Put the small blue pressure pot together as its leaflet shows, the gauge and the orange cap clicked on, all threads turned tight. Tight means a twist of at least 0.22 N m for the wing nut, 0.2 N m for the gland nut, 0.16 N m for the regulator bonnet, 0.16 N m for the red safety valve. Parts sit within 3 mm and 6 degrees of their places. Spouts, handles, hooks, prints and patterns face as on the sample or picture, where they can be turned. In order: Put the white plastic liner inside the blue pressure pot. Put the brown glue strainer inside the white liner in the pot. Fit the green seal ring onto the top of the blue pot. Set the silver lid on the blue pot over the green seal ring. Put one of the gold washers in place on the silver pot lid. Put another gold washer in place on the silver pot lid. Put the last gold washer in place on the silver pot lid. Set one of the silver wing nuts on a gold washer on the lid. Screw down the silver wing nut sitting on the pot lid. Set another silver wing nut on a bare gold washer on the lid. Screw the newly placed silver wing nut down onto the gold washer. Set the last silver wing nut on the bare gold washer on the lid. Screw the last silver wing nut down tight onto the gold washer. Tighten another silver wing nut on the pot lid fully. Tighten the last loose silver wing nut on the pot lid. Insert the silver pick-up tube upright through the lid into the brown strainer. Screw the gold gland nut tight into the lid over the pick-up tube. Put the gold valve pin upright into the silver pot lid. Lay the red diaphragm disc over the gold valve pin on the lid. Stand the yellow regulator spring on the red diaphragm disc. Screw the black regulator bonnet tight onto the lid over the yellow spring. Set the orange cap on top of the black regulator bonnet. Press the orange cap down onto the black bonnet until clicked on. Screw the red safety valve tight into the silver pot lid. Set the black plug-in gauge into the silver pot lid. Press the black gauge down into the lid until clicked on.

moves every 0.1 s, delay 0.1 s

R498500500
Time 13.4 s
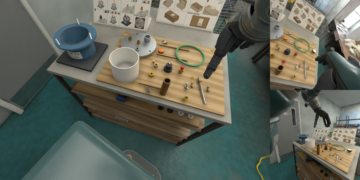C559 R550555310500600500556500583096t515488623i521606624m504606625r487607622l472604602e607514244 E534559

B500502501
B501508503
B502517505
B502526508
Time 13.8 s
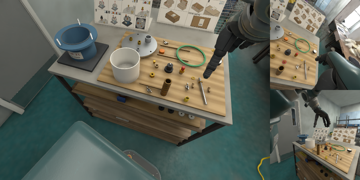C559 R550555310500600500556500583096t515488623i521606624m504606625r487607622l472604602e607514244 E534559

B502534511
R497499500 B503541513
B504548515
B504553517
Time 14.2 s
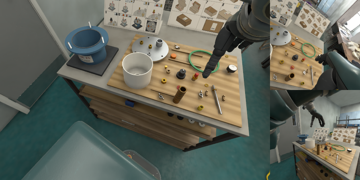C559 R550555310500600500556500583096t515488623i521606624m504606625r487607622l472604602e606514245 E534559

B504558519
B504562520
B505565521
B505567521
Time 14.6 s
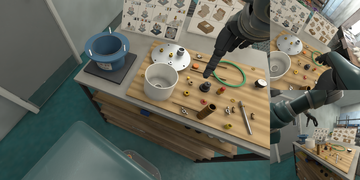C559 R550555310500600500556500583096t515488623i521606624m504606625r487607622l472604602e609514241 E534559

B505568522
B504568522
B504566522
B504564520
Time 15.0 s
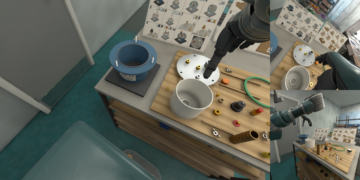C559 R550555309500600500556500583096t515488623i521606624m504606625r487607622l472604602e610514240 E534559

B505561519
B505557518
B504552517
B503546515
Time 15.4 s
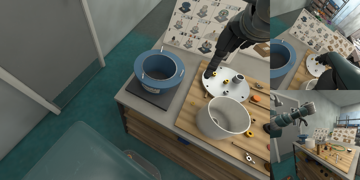C559 R551555309500600500556500583096t515488623i521606624m504606625r487607622l472604602e610514241 E534559

B503539513
B503532510
B502524508
B501516505
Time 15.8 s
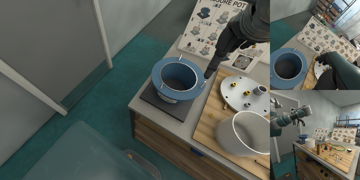C559 R551555309500600500556500583096t515488623i521606624m504606625r487607622l472604602e609514242 E534559

B501507503
hold
hold
hold
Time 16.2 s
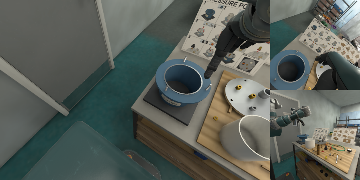C559 R550555309500600500556500583096t515488623i521606624m504606625r487607622l472604602e607514244 E534559

hold
hold
hold
hold
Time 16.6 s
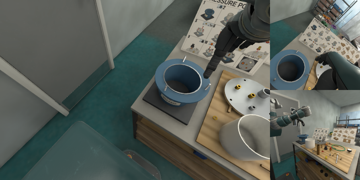C559 R550555310500600500556500583096t515488623i521606624m504606625r487607622l472604602e607514244 E534559

hold
R498501500
R498506500e501508500
R498514500e501516499
R499520499e501521498
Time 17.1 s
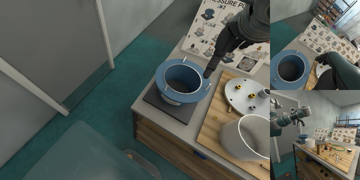C559 R550555310500600500556500583096t515488623i521606624m504606625r487607622l472604602e607514244 E534559

R499519499e501520498
R498513500e500515499
hold
hold
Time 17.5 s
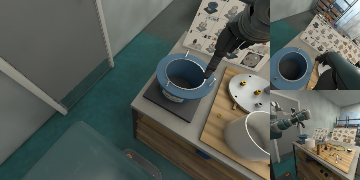C559 R550555310500600500556500583096t515488623i521606624m504606625r487607622l472604602e607514244 E534559

hold
hold
hold
E488497
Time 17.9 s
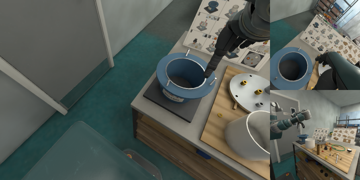C559 R550555310500600500556500583096t515488623i521606624m504606625r487607622l472604602e607514244 E534559

E461492
E428485
E401479
E393477
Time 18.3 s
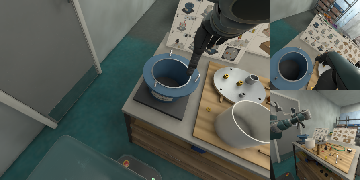C556 R530555319500600500534500594096t515488623i521606624m504606625r487607622l472604602e601515268 E520556

E405480
E436487
hold
hold
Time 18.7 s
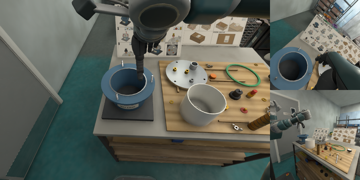C552 R501557322500600500501500600096t515488623i521606624m504606625r487607622l472604602e584516298 E501552

hold
hold
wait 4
Ri501500500m501500500r500484501l500495502
Ri502500500r500456492l502471507
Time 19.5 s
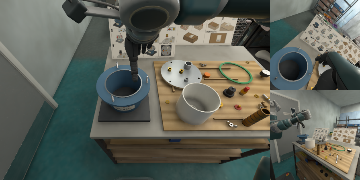C552 R500557322500600500500500600096t515488623i521606624m504606625r487607622l472604602e583516299 E500552

Ri502500500m502500500r502438465l506442491
Rr503453448l507442463
Rr502479458l505467455
Rl501493467
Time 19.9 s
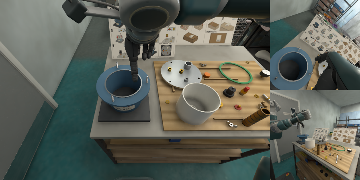C552 R500557322500600500500500600096t515488623i523606624m506606625r490541580l479540582e583516299 E500552

Rl500500489
R499499499t500501500i501495501m500498500r500500496l500501495
R499493499t500507501i501490501m500493500
R501485499t500511501i500486501m500488500
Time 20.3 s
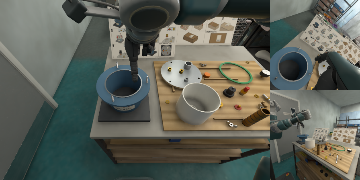C552 R500557322500600500500500600096t515488623i523604625m506606625r490540569l479538562e583516299 E500552

R513491501500497500500t500514501i500488500m500488500
R529504504500494500500t500513500i500489500m500488500
R541517506500493500500t500512500i500489500m500488500
R546524506501492500500t500512500i500490500m500488500
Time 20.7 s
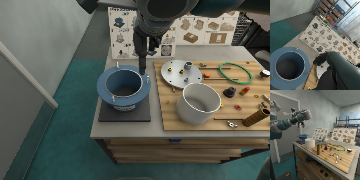C552 R509555324500600499494501600068t515505624i524586626m506590625r490540567l478539560e596522293 E500552

R546527504501491500500t500506500i500495500m500495500e548534462
R546527502500491499500t500504500i500497500m500495500
R546527499500491499500t500501500m500499500r500500499
R546527497500491500500t501515498i499491499m500492498r500501498l501500498
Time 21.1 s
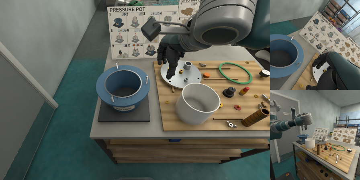C552 R529567326500600500481500598051t515513624i524579626m506581625r490540567l478539560e614537275 E500552

R546527494501492500500t500502500i500500499m500498500r500500499l501500500
R546526491501492499500i500502500
R545526487500491499500r500500501
R545526485500491500500
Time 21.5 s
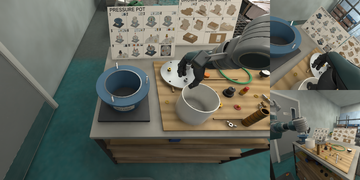C552 R549579324500600500468500595046t515517624i524577625m506578625r490540566l479539559e624547249 E500552

R540526485500493500500
R533525487500494499500
R519521492500496499500
R507517497
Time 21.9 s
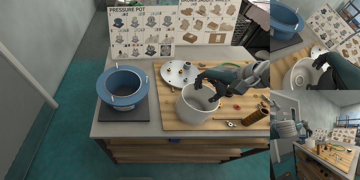C552 R564589319500600500459500591048t515516624i524578625m506578625r490540566l479539560e626550232 E500552

R500510500
hold
hold
hold
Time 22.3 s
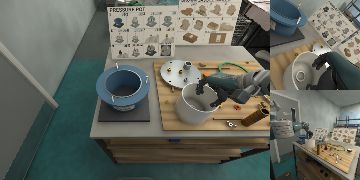C552 R567594318500600500458501591048t515516624i524578625m506578625r490540566l479539560e626550230 E500552

hold
hold
R498499498
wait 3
R499506500
R499513501500499500500
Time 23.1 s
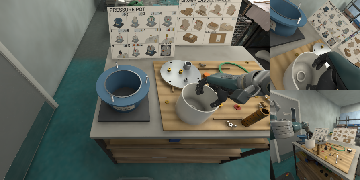C552 R566594318500600500458500591048t515516624i524578625m506578625r490540566l479539560e626550230 E500552

R498519502
R499522503501499500500
R499519502
R499513500
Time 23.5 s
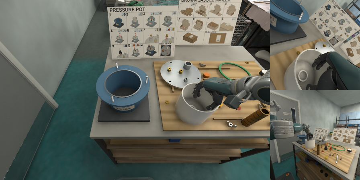C552 R566603319500600500457500590048t515516624i524578625m506578625r490540566l479539560e626550230 E500552

R498506499
hold
hold
hold
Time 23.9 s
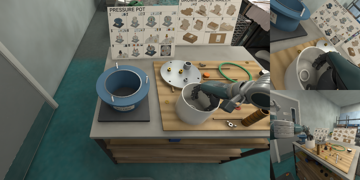C552 R566605319500600500457500590048t515516624i524578625m506578625r490540566l479539560e626550231 E500552

Rt498485500i497515500m498517500
Rt496476499m498522501
Rt495472497i499522497m499522500
Rt496473493i501522495m500522497
Rt496473488i502521494m500522495
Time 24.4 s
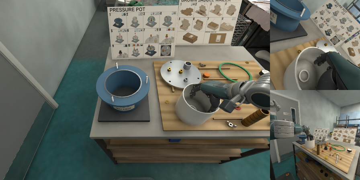C552 R566605319500600500457500590093t511491624i521599624m504601626r490540566l479539560e626550231 E500552

Rt497477487i501516495m499522494
Ri501512495
Rt498476487i501517491m498522493
R499499500t496475485i502519488m498522492
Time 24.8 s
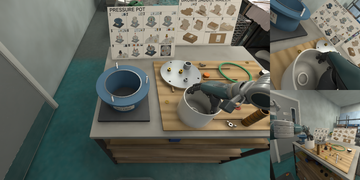C552 R566605319500600500457500590096t506491623i522612621m504607626r490540566l479539560e626550231 E500552

Rt497475486m498522491
Rt499473487i503517489m499522491
hold
R499498499
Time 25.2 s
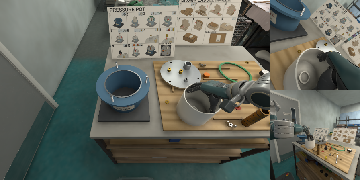C552 R566605320500600500457500590096t502496623i521617619m504615625r490540566l479539560e626550231 E500552

R498491500
R498482500
R498470499
R498460499
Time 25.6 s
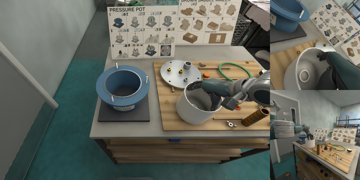C552 R566600320500600500457500590096t503497624i522619618m504618625r490540566l479539560e626550231 E500552

R494453500500499500500
R487450501
R478453504500498500500
R469458506500497500500
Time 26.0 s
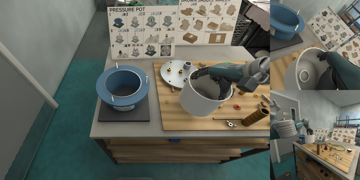C552 R564583320500600500456500590096t503497624i522619618m504618625r490540566l479539560e626550235 E500552

R461465508500497500500e494487543
R456471508500497500500e491482545
R453474509500496500500e487479546
R452476509500496500500
